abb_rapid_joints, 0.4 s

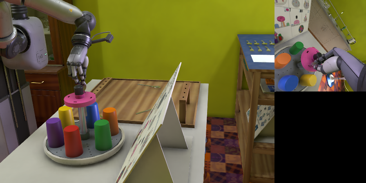R joints 158 31 12 106 -73 -80 125, 452 -322 1012, -1 0 -100, -5 -100 0, 1, tips 12 30 105, 20 42 105, 5 45 105, -8 34 55. Torso joints 725. Base. Camera 862 -1184 1336, -24 90 -37, 97 24 -4
MoveAbsJ [157.6,31.5,11.6,105.9,-73.0,-80.0,124.9], vmax, fine, tool0;
g_MoveTo 1.0;
Set_thumb [12.2,29.8,104.5];
Set_index [19.8,41.9,105.4];
Set_middle [5.3,44.9,105.2];
Set_ring [-8.2,33.6,55.5];
Set_torso [725.3];
Set_base [0.0,0.0,0.0];

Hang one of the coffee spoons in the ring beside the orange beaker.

MoveAbsJ [158.8,31.2,11.8,105.0,-72.0,-81.3,123.3], vmax, fine, tool0;
g_MoveTo 0.0;
Set_thumb [14.2,42.7,100.7];
Set_index [18.7,37.9,103.5];
Set_middle [4.4,39.2,102.8];
Set_ring [-8.2,33.6,52.5];
Set_base [-0.1,-0.2,0.0];
